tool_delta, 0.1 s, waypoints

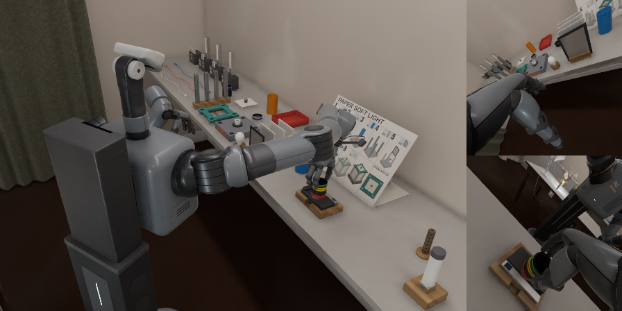R 310 795 1169, -1 100 2, -78 0 -63, 55, tips 17 11 124, 27 83 125, 6 83 124, -13 40 66. L -205 732 1389, 0 100 0, -55 0 -84, 96, tips 17 13 122, 29 -106 123, 6 -107 125, -18 -107 121. Base. Camera 902, 0 51 86, 100 0 0

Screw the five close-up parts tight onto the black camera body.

R501500501500501500499t500499500i500500500r500500500 L500500500 B500500500
